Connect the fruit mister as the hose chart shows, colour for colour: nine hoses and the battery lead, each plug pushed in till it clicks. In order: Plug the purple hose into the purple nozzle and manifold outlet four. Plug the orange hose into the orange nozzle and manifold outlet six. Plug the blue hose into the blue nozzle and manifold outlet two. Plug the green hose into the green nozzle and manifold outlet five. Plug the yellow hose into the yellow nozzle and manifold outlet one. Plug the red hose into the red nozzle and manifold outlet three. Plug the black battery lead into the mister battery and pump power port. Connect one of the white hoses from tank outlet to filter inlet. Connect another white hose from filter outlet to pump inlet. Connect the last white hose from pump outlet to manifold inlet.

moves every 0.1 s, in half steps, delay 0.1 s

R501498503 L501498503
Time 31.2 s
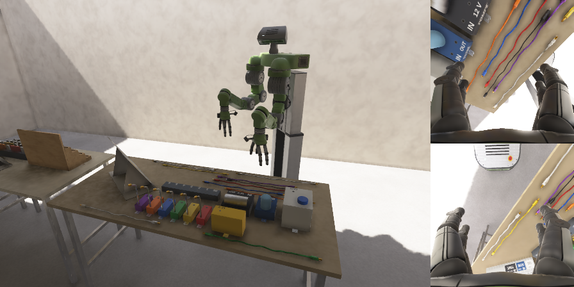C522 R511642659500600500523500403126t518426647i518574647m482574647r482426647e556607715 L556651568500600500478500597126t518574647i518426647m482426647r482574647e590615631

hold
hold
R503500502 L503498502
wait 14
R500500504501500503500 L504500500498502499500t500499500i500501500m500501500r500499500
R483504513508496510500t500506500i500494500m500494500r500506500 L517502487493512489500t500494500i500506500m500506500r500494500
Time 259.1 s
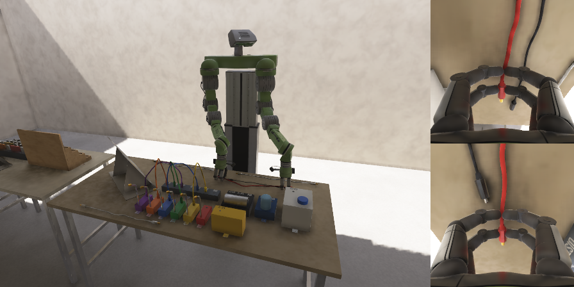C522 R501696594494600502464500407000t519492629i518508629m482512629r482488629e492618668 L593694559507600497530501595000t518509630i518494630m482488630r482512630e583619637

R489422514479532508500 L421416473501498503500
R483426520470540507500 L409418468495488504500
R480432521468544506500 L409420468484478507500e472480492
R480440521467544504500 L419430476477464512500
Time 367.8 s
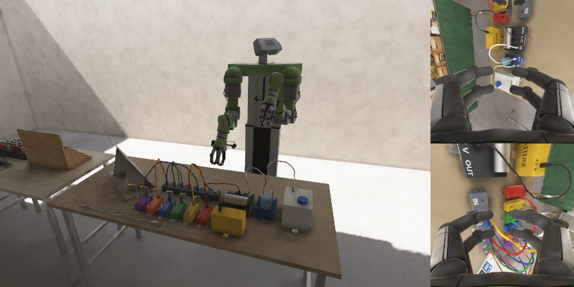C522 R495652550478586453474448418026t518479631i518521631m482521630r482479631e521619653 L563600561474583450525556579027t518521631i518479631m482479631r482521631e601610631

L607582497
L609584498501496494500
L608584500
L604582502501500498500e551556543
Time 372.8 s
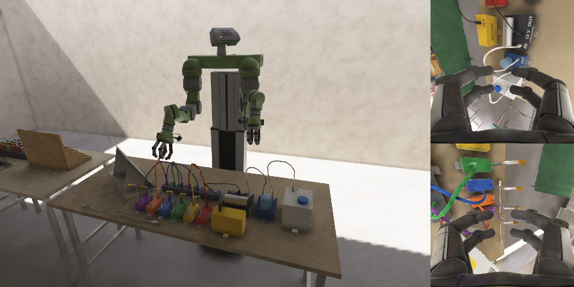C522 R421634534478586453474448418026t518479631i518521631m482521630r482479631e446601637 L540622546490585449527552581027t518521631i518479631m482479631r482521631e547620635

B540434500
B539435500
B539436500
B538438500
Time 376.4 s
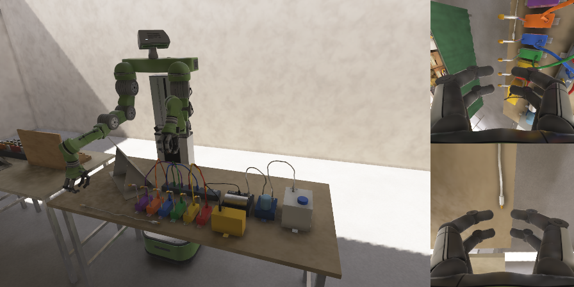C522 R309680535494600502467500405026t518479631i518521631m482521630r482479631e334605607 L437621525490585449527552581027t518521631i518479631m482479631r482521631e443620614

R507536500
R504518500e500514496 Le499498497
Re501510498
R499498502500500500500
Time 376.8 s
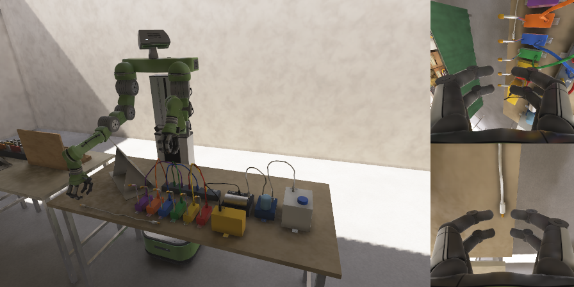C522 R310686534494600502467500405026t518479631i518521631m482521630r482479631e334607606 L437622524490585449527552581027t518521631i518479631m482479631r482521631e443620614

hold
hold
R505516503
R509534501
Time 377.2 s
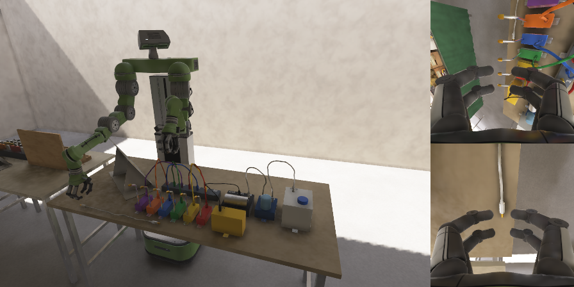C522 R310686534494600502467500405026t518479631i518521631m482521630r482479631e334607606 L437621525490585449527552581027t518521631i518479631m482479631r482521631e443620614

R513552498
R515558495
R514558499499500502500
R510550499t500503500i500497500m500497500r500503500
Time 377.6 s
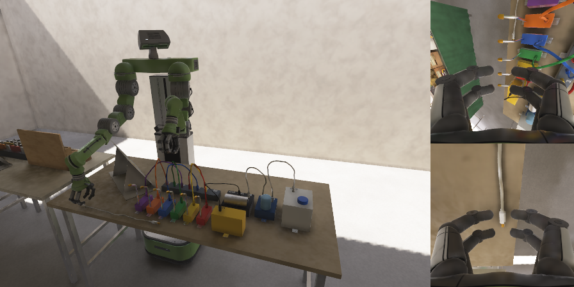C522 R313697533494600503467501406026t518479631i518521631m482521630r482479631e335609602 L437622524490585449527552581027t518521631i518479631m482479631r482521631e443620614

R506538501t500506500i500495500m500495500r500505500
R502526501i500495500r500505500
R501512503i500495500m500495500r500505500
R501504503t500502500i500495500m500495500r500505500
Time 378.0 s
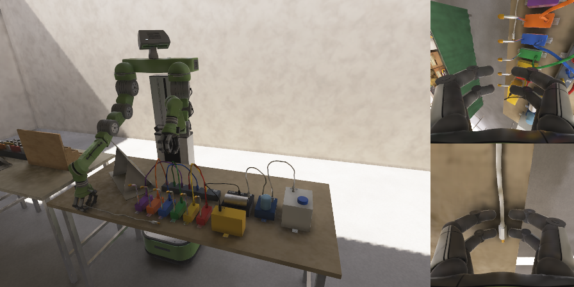C522 R314705533493600502467500406015t518485631i518516630m482516630r482484631e334610600 L437622524490585449527552581027t518521631i518479631m482479631r482521631e443620614

Rt500502500i500495500m500495500r500505500
Rt500503500i500495500m500500501r500501499
Rt500503500i500495500m500501500r500500499
Rt500503500i500495500
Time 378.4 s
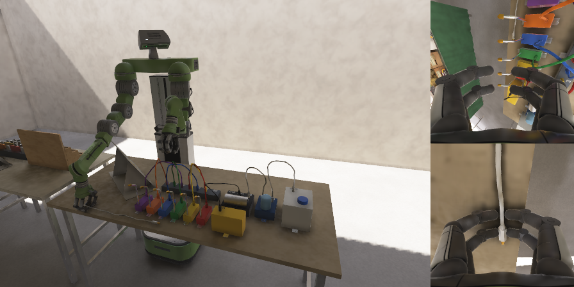C522 R314705533493600502467500406007t518488630i518511630m482514631r482486631e334610600 L437621525490585449527552581027t518521631i518479631m482479631r482521631e443620614

Rt500503501i500495501
R500500504t500504500i500495500
Rt500504500i500495500
Rt500503498i500494497m500494497r500505498
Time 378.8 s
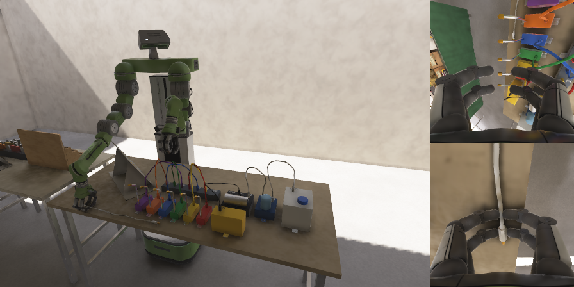C522 R314705533494600502467500406003t518489631i518508631m482515631r482486631e334610600 L437622524490585449527552581027t518521631i518479631m482479631r482521631e443620614

Rt500510493i500483489m500483490r500516491
Rt500516487i500475479m500474482r500525482
Rt500518486i500472477m500473480r500527480
hold
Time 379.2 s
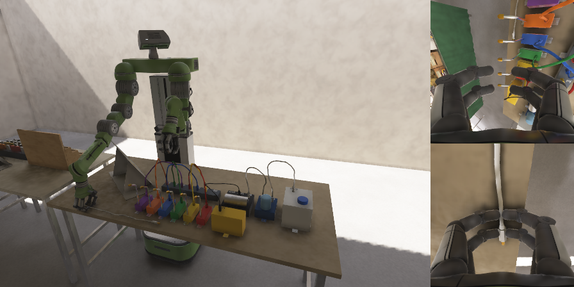C522 R314705533494600502467500406000t518491630i518507630m482512629r482488629e334610600 L437622524490585449527552581027t518521631i518479631m482479631r482521631e443620614

hold
R496478500m500474481
R491454495
R487430487
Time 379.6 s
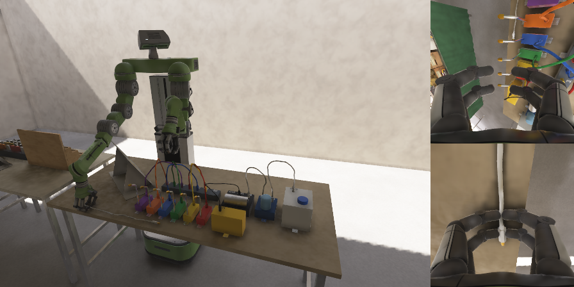C522 R313703532493600502467500405000t518491629i518507629m482512629r482488629e334609601 L437622524490585449527552581027t518521631i518479631m482479631r482521631e443620614

R486418489
R484406488
R485404491e494468499
R488400493e496478500
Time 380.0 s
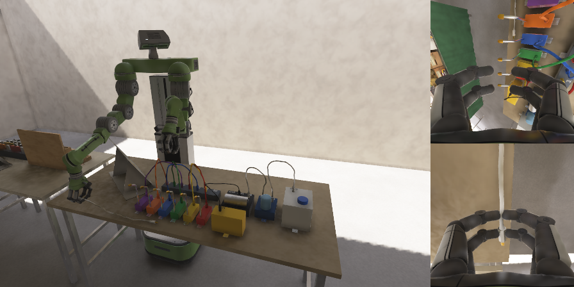C522 R310685529493600502467499405000t518491629i518507629m482512629r482488629e333603601 L437622524490585449527552581027t518521631i518479631m482479631r482521631e443620614

R490398497e496476500
R490398497e495468497
R489398498
R491398499
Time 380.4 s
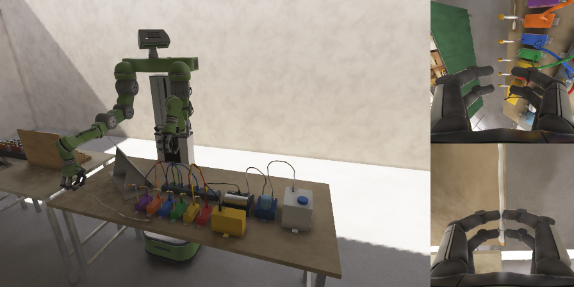C522 R308665528493600501467499405000t518491629i518507629m482512629r482488629e333597602 L437621524490585449527552581027t518521631i518479631m482479631r482521631e443619614

R493396500498500499500
R495394501493502500500
R494394506490502501500
R494392506487502502500
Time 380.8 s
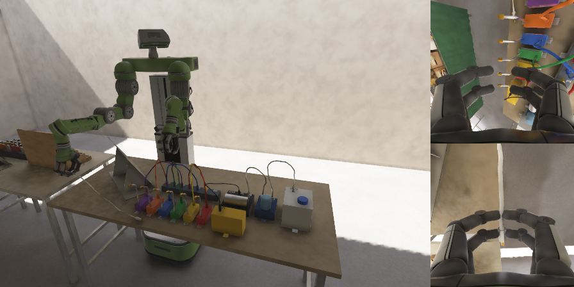C522 R307643528493600498467496406000t518491629i518506629m482511629r482488629e332589604 L437622524490585449527552581027t518521631i518479631m482479631r482521631e443619614

R494392506486502503500
R494394506485502502500
R494394506485502502500
R496394507484500504500
